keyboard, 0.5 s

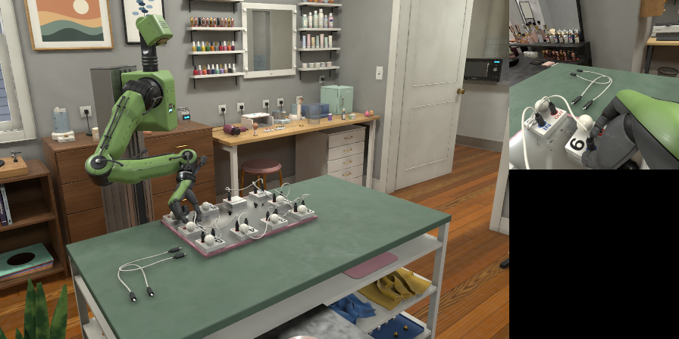R -207 529 1188, 47 80 -37, -67 5 -74, 13, tips 15 27 124, 16 66 125, 7 44 70, -10 40 65. Base. Camera 1415, -1 29 96, 100 2 0

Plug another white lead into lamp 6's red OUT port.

> a17 r46 w14 k5 q1 l2 x1 middle 0 0 3
